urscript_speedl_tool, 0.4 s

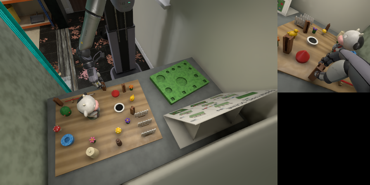R -214 626 458, 32 95 3, 8 1 -100, 15, tips 13 25 104, 20 54 105, 5 52 106, -8 34 53. Base. Camera 702, 1 84 54, 100 -1 0

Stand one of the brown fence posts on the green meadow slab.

speedl(in_tool([0.026, 0.001, -0.071, 0.00, 0.00, 0.00]), a=5)
rq_move(254)
set_thumb([0.000, 0.000, 0.000])
set_index([0.000, 0.000, 0.000])
set_middle([0.000, 0.000, 0.000])
set_ring([0.000, 0.000, -0.005])
set_base([0.000, 0.000, 0.000])
